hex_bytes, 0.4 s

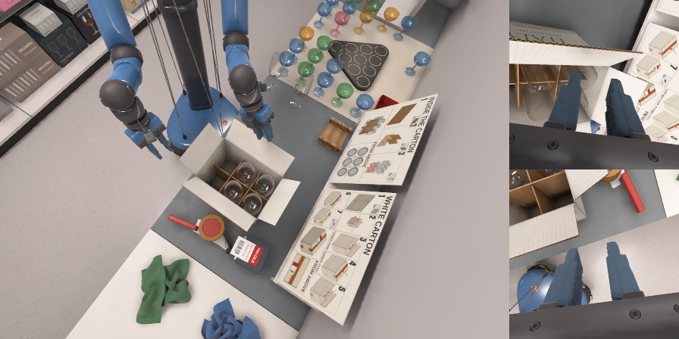R -243 738 307, 26 93 -26, -66 -3 -75, 30. L 91 739 373, 37 87 -32, 77 -48 -41, 30. Base. Camera 1105, 7 94 32, 100 -7 0

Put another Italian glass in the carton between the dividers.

800800800800800800AF19C58507EC82581A460AE1800800800
